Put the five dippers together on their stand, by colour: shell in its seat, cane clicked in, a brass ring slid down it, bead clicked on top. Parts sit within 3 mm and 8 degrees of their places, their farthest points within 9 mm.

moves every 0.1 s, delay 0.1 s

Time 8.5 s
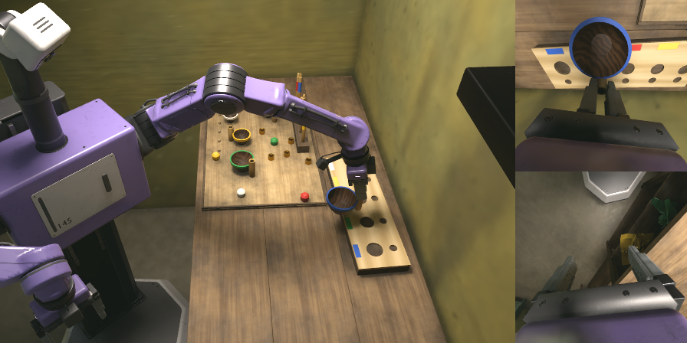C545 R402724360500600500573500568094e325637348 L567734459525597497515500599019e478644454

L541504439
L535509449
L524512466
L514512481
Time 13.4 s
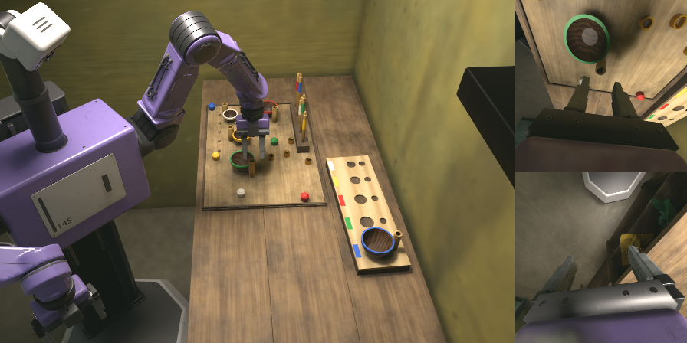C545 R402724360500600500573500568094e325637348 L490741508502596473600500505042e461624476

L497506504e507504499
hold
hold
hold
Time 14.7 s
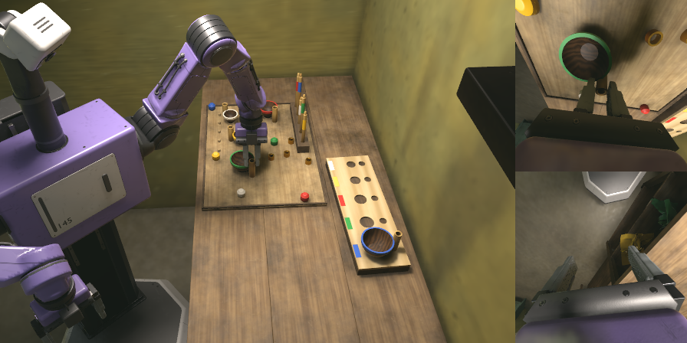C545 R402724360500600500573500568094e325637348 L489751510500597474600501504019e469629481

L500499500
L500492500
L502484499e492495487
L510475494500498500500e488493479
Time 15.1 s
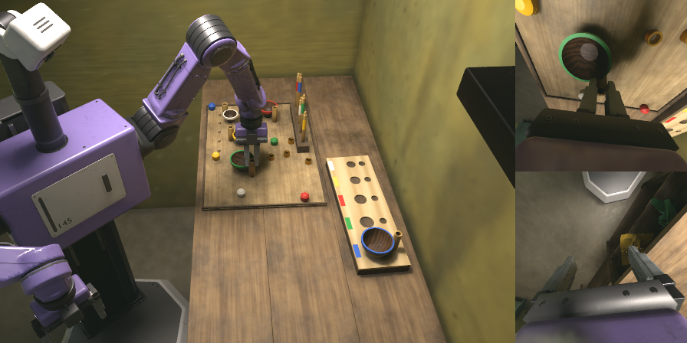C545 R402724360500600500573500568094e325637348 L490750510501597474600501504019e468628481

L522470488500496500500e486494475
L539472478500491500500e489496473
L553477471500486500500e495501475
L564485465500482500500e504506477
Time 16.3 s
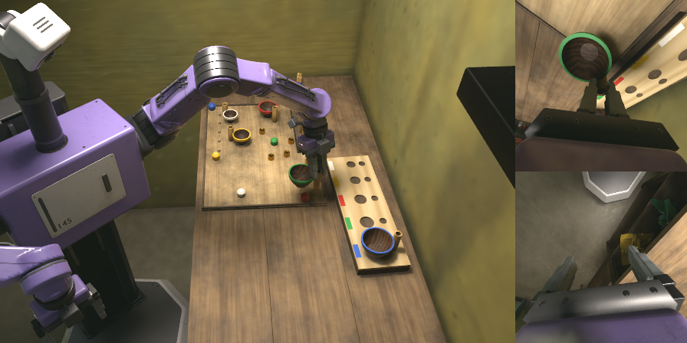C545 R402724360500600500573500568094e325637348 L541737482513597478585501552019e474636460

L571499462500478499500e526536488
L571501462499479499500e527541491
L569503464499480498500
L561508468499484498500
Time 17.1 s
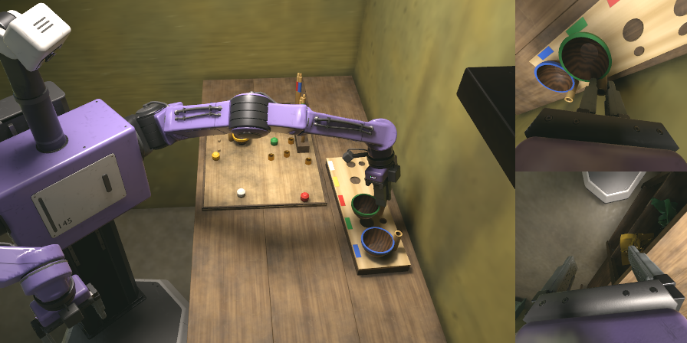C545 R402724360500600500573500568094e325637348 L582740459520597485559501581019e491662456

L504505500
hold
hold
hold
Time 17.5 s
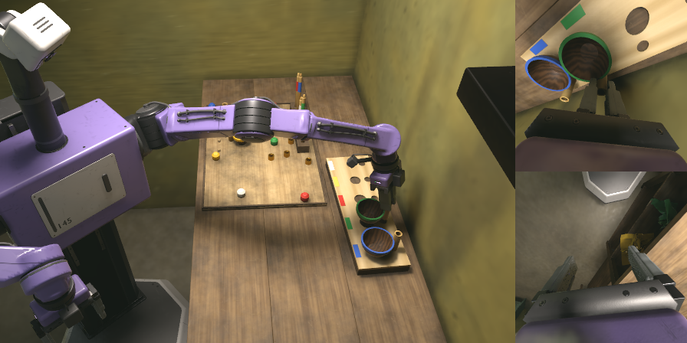C545 R402724360500600500573500568094e325637348 L584742459521597485558500581019e492665457

hold
L499504501
L499509501
L500514501
L500515501
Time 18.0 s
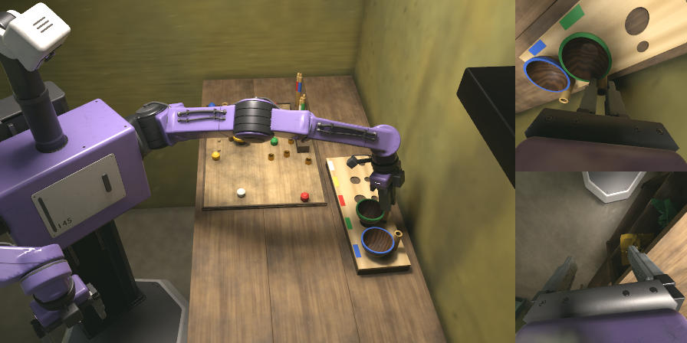C545 R402724360500600500573500568094e325637348 L584743459521597485558500581019e493666457

L500511500
hold
hold
hold
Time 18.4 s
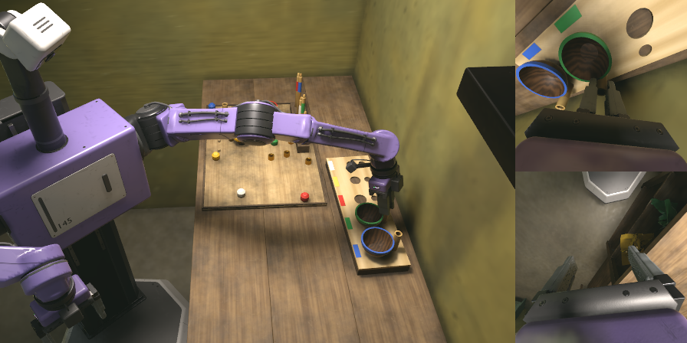C545 R402724360500600500573500568094e325637348 L584747459521597485558500581019e493668457

L500500500500500500523
hold
hold
hold
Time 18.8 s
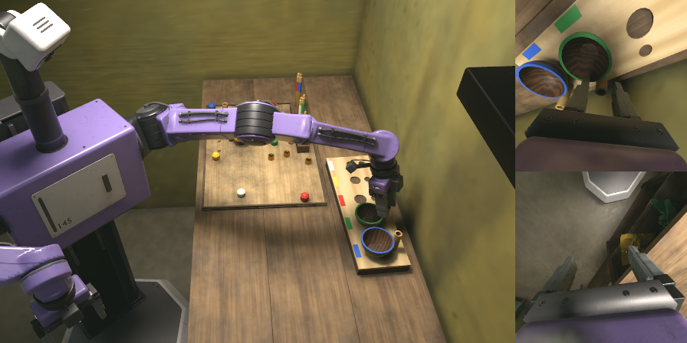C545 R402724360500600500573500568094e325637348 L584747459521597485558500581042e493668457

L499495501
L499488501
L493480507500499500500e493485496
L484475517500498500500
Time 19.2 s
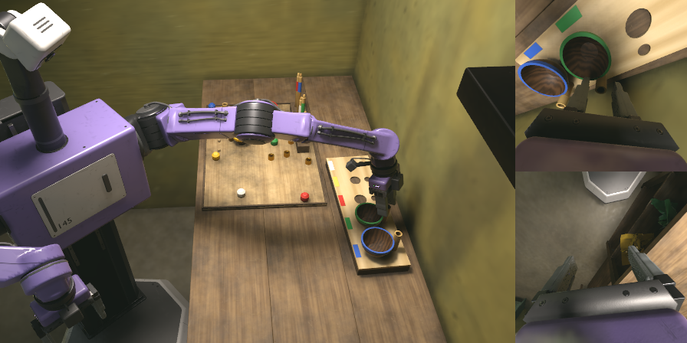C545 R402724360500600500573500568094e325637348 L584745459521596485558500582042e493667457

L470475532501494501500
L457478546501489502500
L448484557502485503500e476461495
L443490563502481505500e477467496
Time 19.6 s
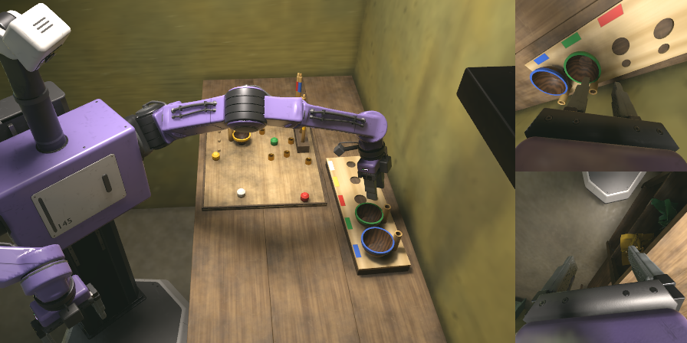C545 R402724360500600500573500568094e325637348 L574737470522597487551500586042e488656456

L441495564502479505500e480474497
L441499565502478506500e484478501
L441501564502477506500e488482504
L441503565502477506500e492486508
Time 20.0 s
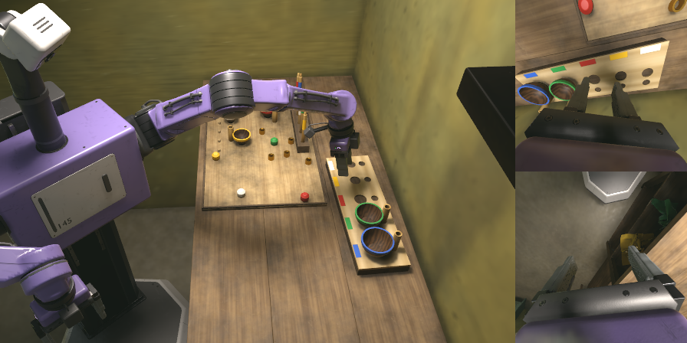C545 R402724360500600500573500568094e325637348 L555735491519598494530500595042e481646455

L441503565501477506500e496489511
L443504566501477506500e500493516
L444504568500477506500e504496520
L447504570500478506500e508499526
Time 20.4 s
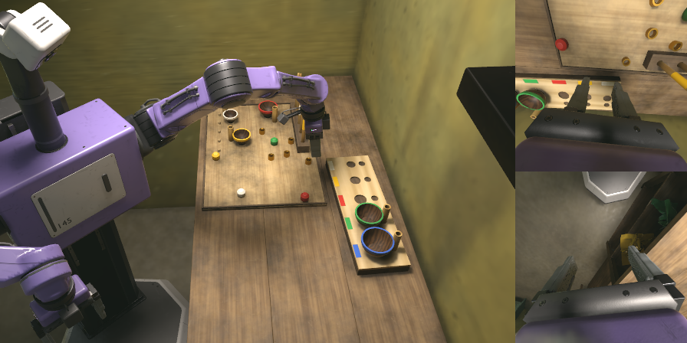C545 R402724360500600500573500568094e326637348 L537736513514599499504501600042e478642459

L450504572500478506500e512502532
L453503573500478506500e515505538
L459504575500477506500e516509544
L465503578499477505500e517514551
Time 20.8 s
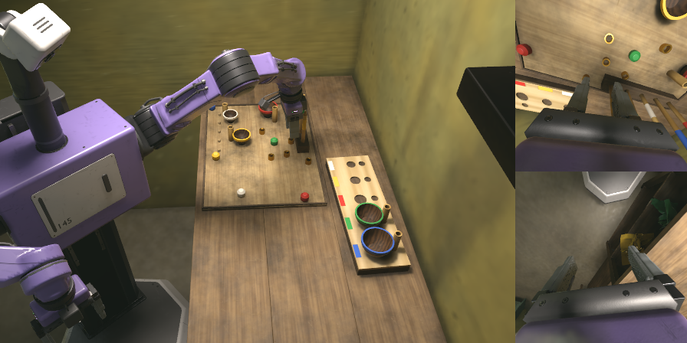C545 R402724360500600500573500568094e325637348 L520737536508600501479501598042e482641469

L473504581499478505500
L480505583499479504500
L486509579499483504500
L490513571500487503500
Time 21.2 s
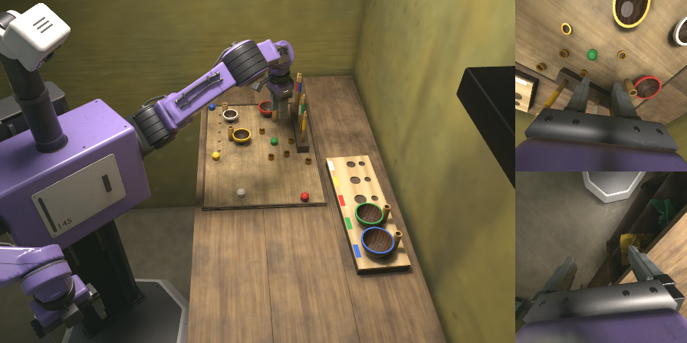C545 R402724360500600500573500568094e325637348 L512738563503600500455501589042e487647488

L493516554500492502500
L496516534
L498513518
L500508507
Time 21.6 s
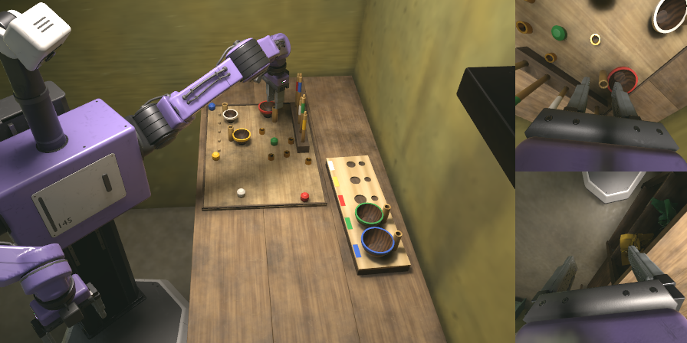C545 R402724360500600500573500568094e325637348 L509743580500600499447501585042e488655505

hold
L501502501
hold
hold
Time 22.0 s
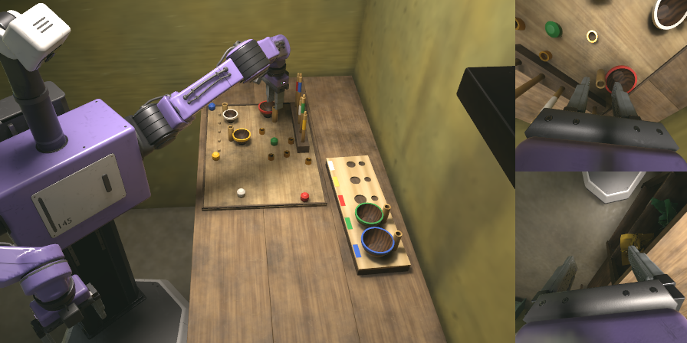C545 R402724360500600500573500568094e325637348 L509745581500600500447500585042e488657507

hold
hold
L500506500
L500513500e504509503
L501519500
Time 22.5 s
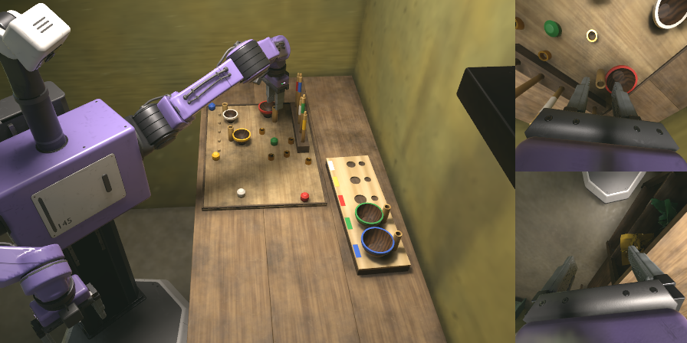C545 R402724360500600500573500568094e325637348 L509746581500600500447500585042e488657507

L501520500
L501515500
L500508500500500500460
L500502500500500500460
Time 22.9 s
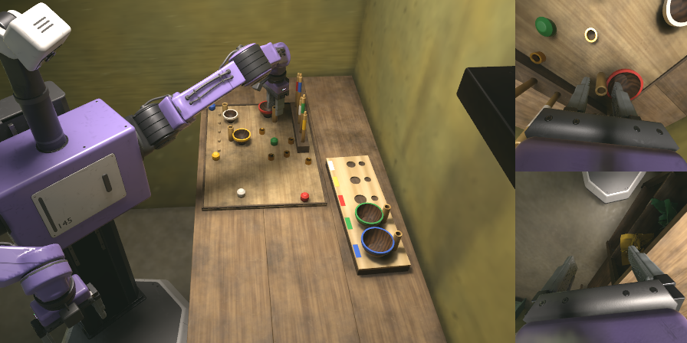C545 R402724360500600500573500568094e325637348 L510752581500600500447500585041e489660509

L499500500500500500472
hold
L500499500
L500492500
L500482499
L501466494500498500500
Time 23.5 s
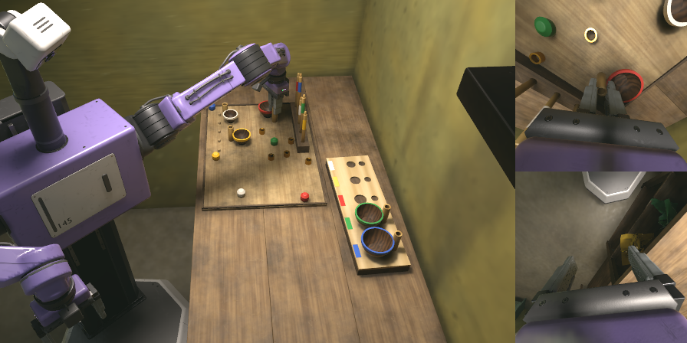C545 R402724360500600500573500568094e325637348 L510752581500600500447500585019e489661509

L502454486500495500500
L503453473500492500500
L505459459500489500500
L507472444500485500500e498477446
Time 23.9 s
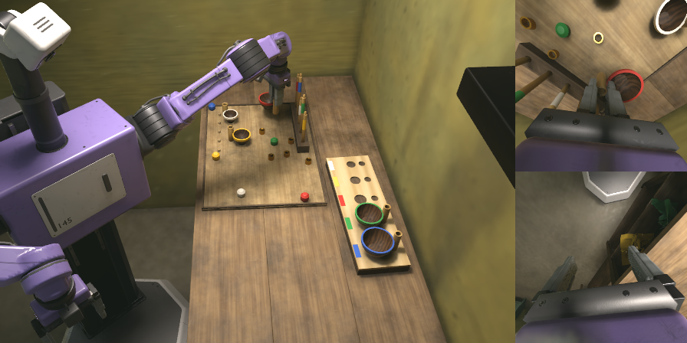C545 R402724360500600500573500568094e325637348 L511739578501600500443500582019e488654503

L511484433500482500500e498482439
L517495426499480501500e498489438
L525501424499480501500e496494441
L533504427499480501500e496499447
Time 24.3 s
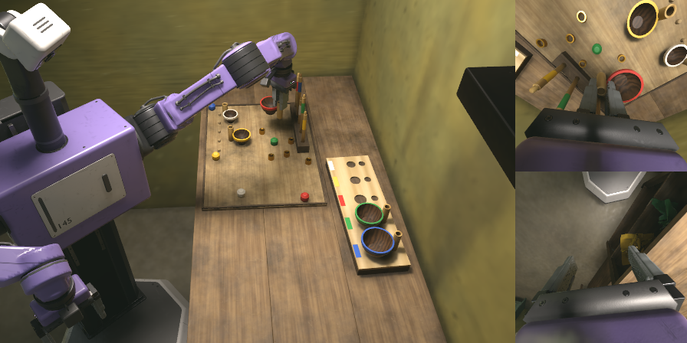C545 R402724360500600500573500568094e325637348 L514732558501600501429500570019e487647484

L540505430499479500500e496504454
L547505434499479500500e497507462
L551506436499479500500e499511468
L555505439499479500500e501513475
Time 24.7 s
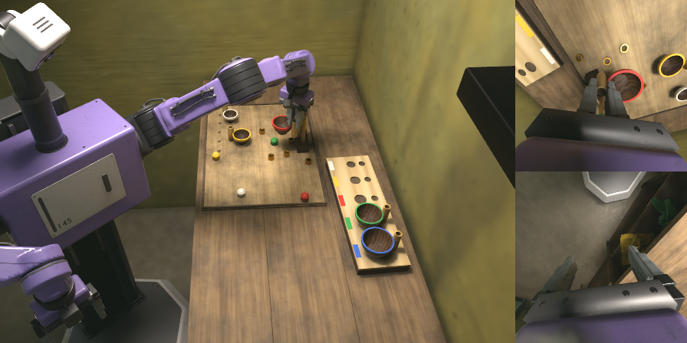C545 R402724360500600500573500568094e325637348 L526733534500600501414500551019e486647467

L557505441500479500500e504516481
L559504443500479499500e507518487
L560505445500479499500e510521492
L560505446499479499500e513524498
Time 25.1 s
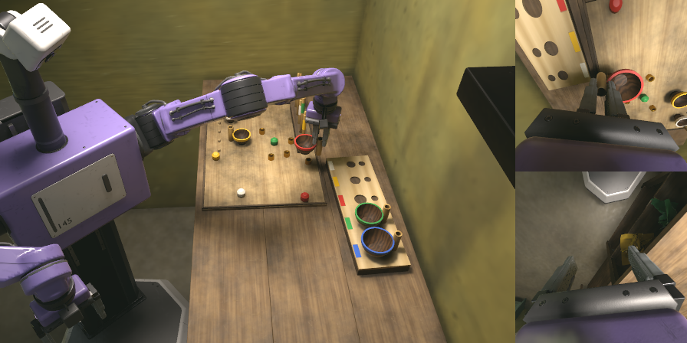C545 R402724360500600500573500568094e325637348 L544735514499600501404499529019e487652460

L561507446499480499500e516528504
L561509447499481499500e518533510
L560511448500482499500e521539517
L553513454500486499500e520542522
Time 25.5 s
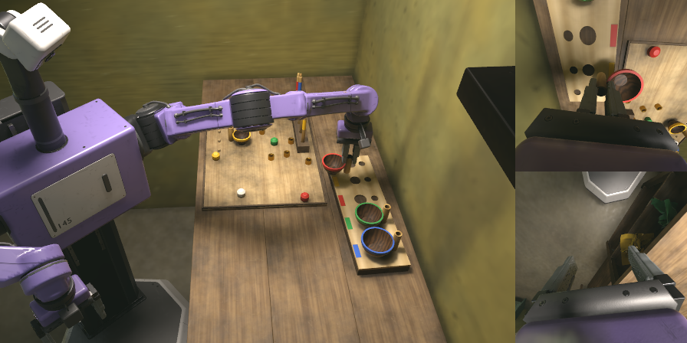C545 R402724360500600500573500568094e325637348 L564737496499600500400499506019e492661460

L544514462499491499500
L530513475
L518511486499498499500
L509507494
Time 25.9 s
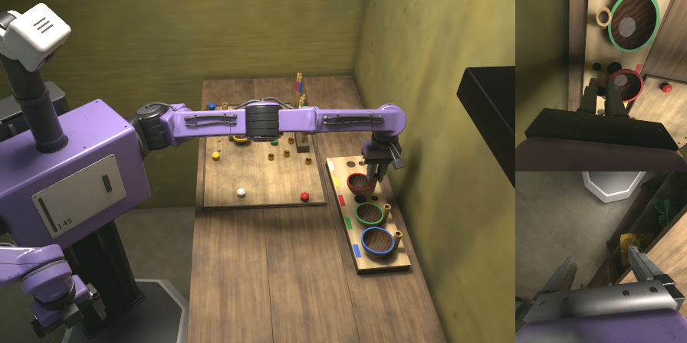C545 R402724360500600500573500568094e325637348 L580741483499600500400499493019e498675468

L504505497
hold
L500501500
hold
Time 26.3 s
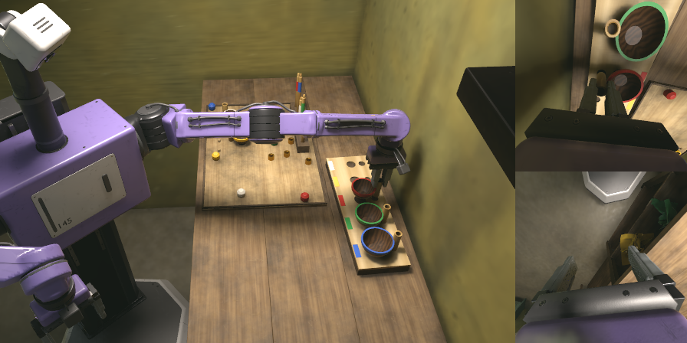C545 R402724360500600500573500568094e325637348 L582743481500600500400500493019e499679471

hold
hold
L499504501
L499510501500501500500
L499514501
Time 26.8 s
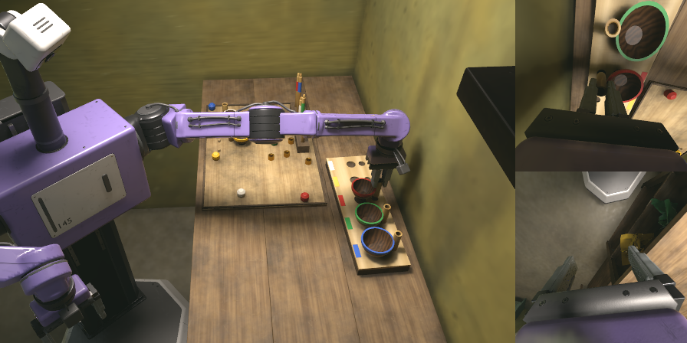C545 R402724360500600500573500568094e325637348 L582744481500600500400500493019e499679471

L500515500
L500511500
hold
hold
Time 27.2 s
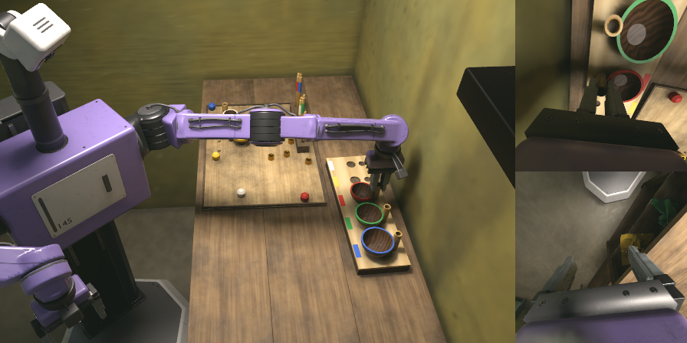C545 R402724360500600500573500568094e325637348 L582748481500600500400500493019e499681470

hold
hold
L500501500500500500523
hold
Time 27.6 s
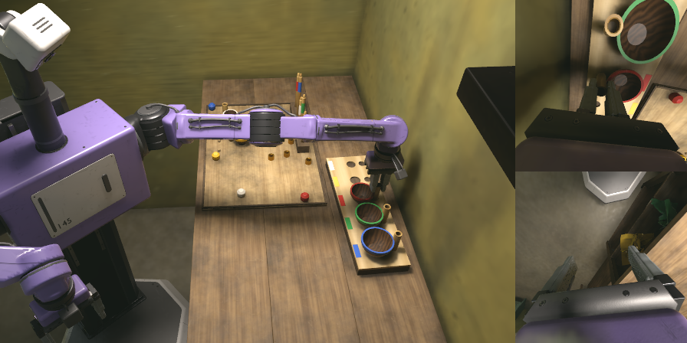C545 R402724360500600500573500568094e325637348 L582749481500600500400500493019e499681470

hold
hold
L499498500
L499491500
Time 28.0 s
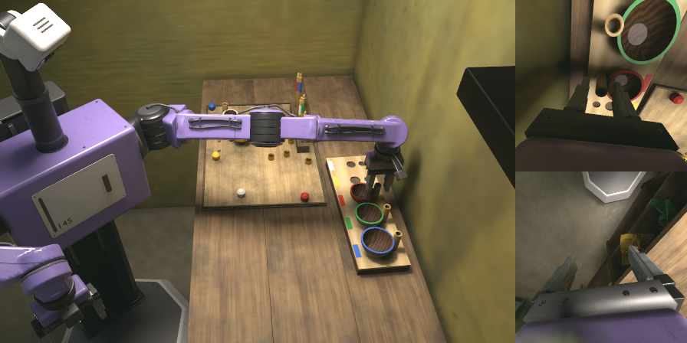C545 R402724360500600500573500568094e325637348 L582749481500600500400500493042e499681470

L498484502
L491476506500499500500
L480473513500498500500
L463474524500495500500e481454468
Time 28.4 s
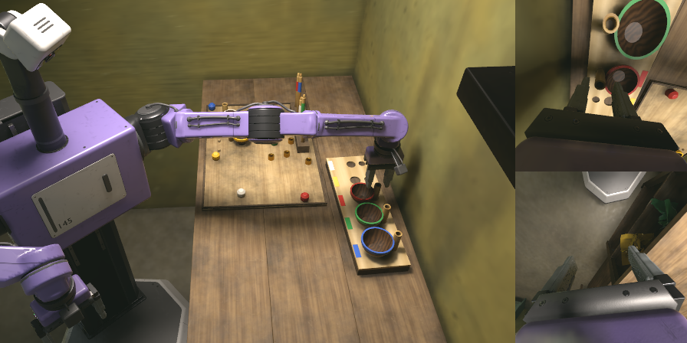C545 R402724360500600500573500568094e325637348 L580744482500600500400500493042e499678469

L448478533500491500500e476453465
L439485540500487500500e474457468
L434491544500485500500e476464476
L433497545501484501500e479471483
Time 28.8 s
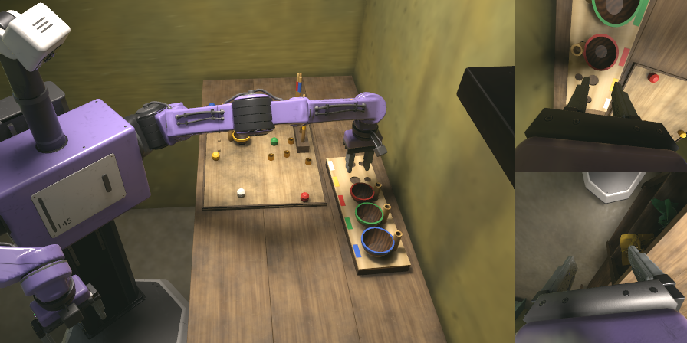C545 R402724360500600500573500568094e326637348 L564737493501600499402501483042e492662459

L432501545501484501500e482477488
L432502544500483501500e485481492
L432503544500483501500e489484497
L432503545500483501500e492487501
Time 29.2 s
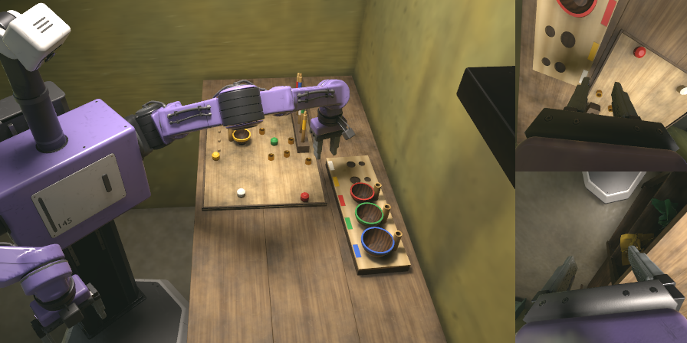C545 R402724360500600500573500568094e326637348 L542737508501600500406501465042e485653454

L432503545500484501500e495489505
L432503545501484501500e497491509
L433503544501483501500e500492513
L433503544500483501500e503494518
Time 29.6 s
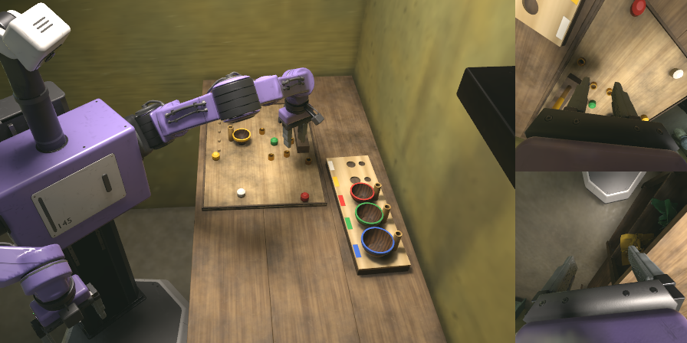C545 R402724360500600500573500568094e325637348 L520738523501600500415501448042e483649455

L433503544500483501500e506496523
L433503545500484501500e508497528
L433504545500484501500e510499533
L433506545501485501500e511502539
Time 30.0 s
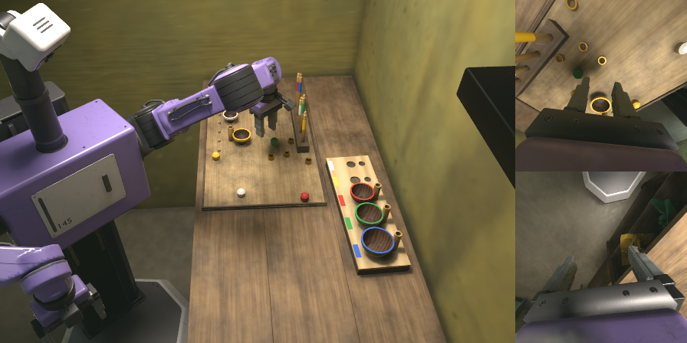C545 R402724360500600500573500568094e325637348 L498738537501600500426500433042e484647462

L435509543501486501500e511504544
L442512538501489501500e510507544
L452515531500493501500e509508541
L468514521
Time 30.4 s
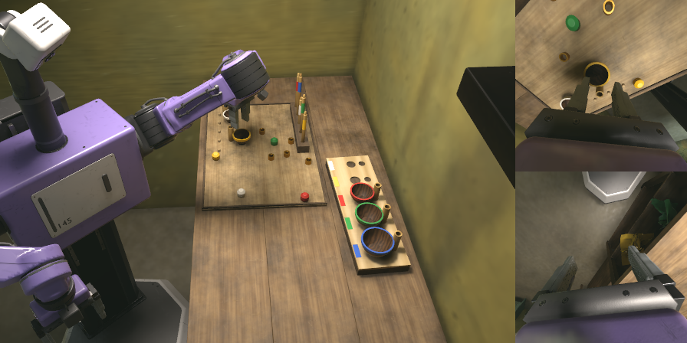C545 R402724360500600500573500568094e325637348 L478741551501600500437500422042e487647476

L482512513
L492508506501499500500
L496505502
hold
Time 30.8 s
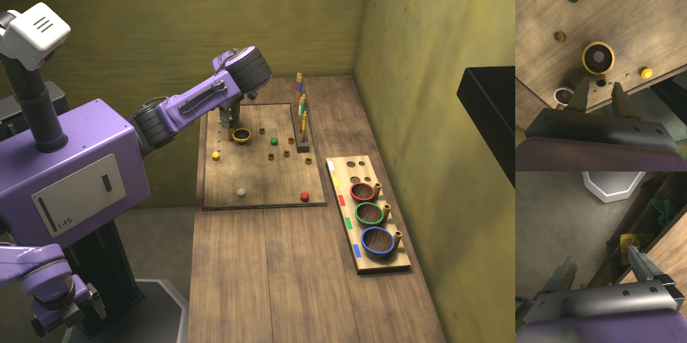C545 R402724360500600500573500568094e325637348 L471745555500600500439500421042e489649484

L500501500
hold
hold
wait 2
L500507501
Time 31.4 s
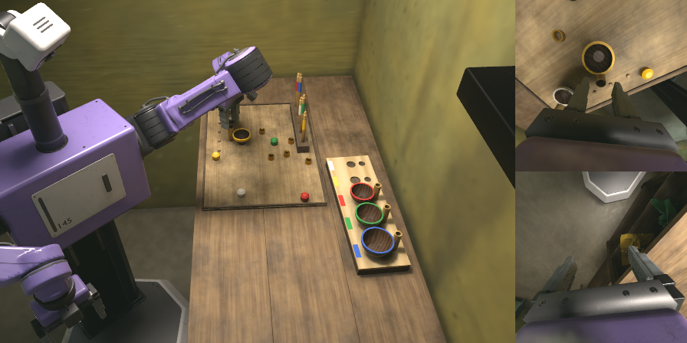C545 R402724360500600500573500568094e325637348 L471746555500600500439500421042e489649485

L500515501
L500521501
L500521500
L500515500
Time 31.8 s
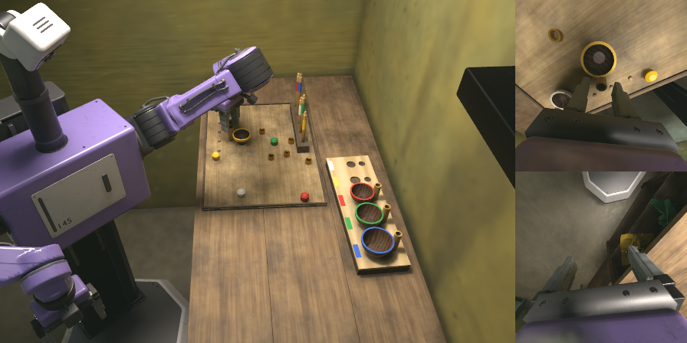C545 R402724360500600500573500568094e325637348 L471750556500600500439500421042e490650487

L500508500500500500460
L500503499500500500460
L500500500500500500463
hold
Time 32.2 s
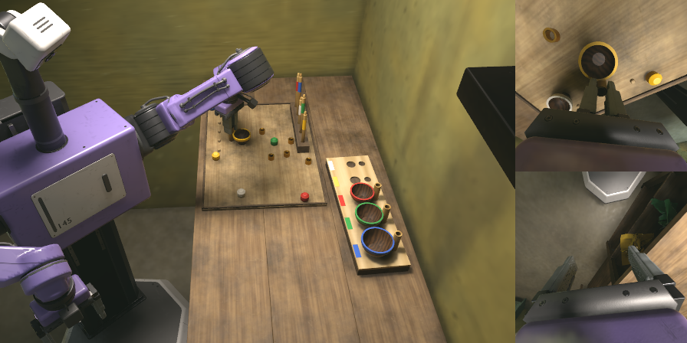C545 R402724360500600500573500568094e325637348 L471753556500600500439500421019e490651489

L500498500
L501492499
L504483498500501500500
L513475493500505500500e497493478
L524470487500511500500e496492469
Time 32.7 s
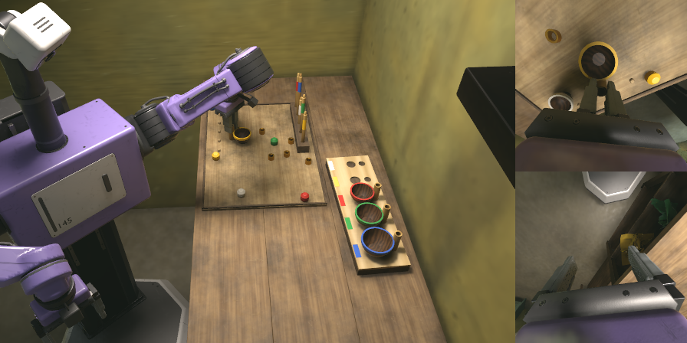C545 R402724360500600500573500568094e325637348 L472751555500600500439500421019e490651487

L538473481500521500500
L548479476500531500500
L554486473500539500500
L556491473500542500500e493496472
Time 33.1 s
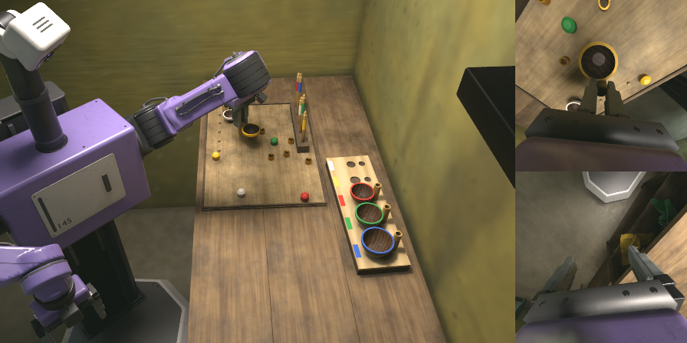C545 R402724360500600500573500568094e326637348 L482742550500600500424500435019e488648476

L556494473500543500500e495499477
L556497472499544500500e496501481
L556498472499544500500e497501485
L555499472499544500500e498502488
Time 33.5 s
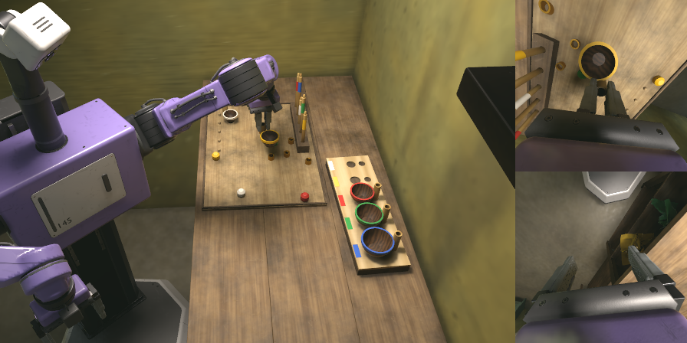C545 R402724360500600500573500568094e325637348 L501740541500600500402500479019e486647467

L555498472500544499500e500503491
L555499472500544499500e501504494
L556499472500544499500e503505497
L556499472499544499500e504507500
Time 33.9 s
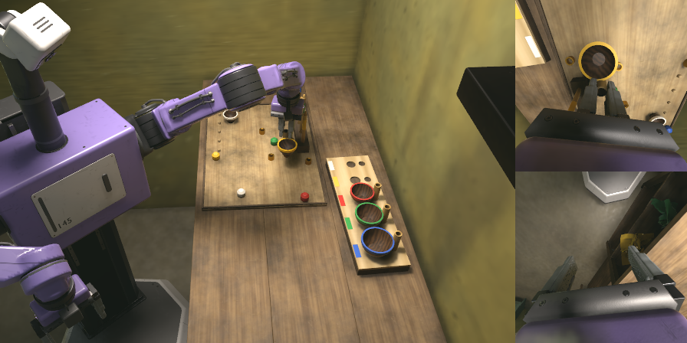C545 R402724360500600500573500568094e325637348 L519740532500600500405500530019e486648464

L555498473499544500500
L555499473499544500500
L555498473500544499500
L555498472500544499500e511514508
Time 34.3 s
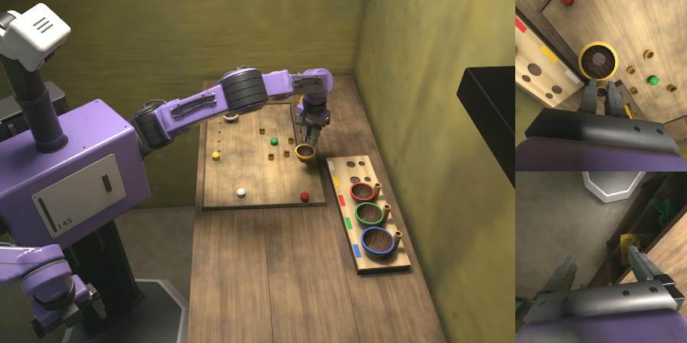C545 R402724360500600500573500568094e325637348 L538739522499600500431500573019e487651465

L555499472500544499500e513518509
L555500472500543500500
L557501472500543499500
L558503472500541499500
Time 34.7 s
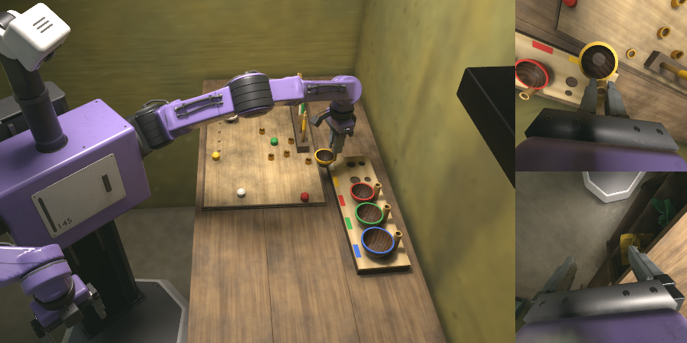C545 R402724360500600500573500568094e325637348 L556739513499600500476500597019e492656468

L555507473499533499500
L549511476499524499500
L535512483500513499500
L522511491500506499500
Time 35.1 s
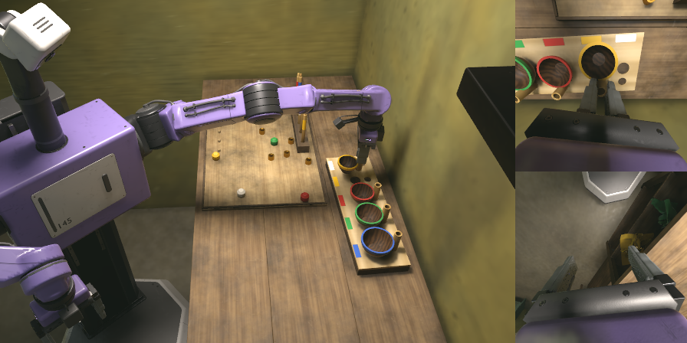C545 R402724360500600500573500568094e325637348 L575741503499600500517500599019e498668477

L510508496
L503505499
L500503500
hold
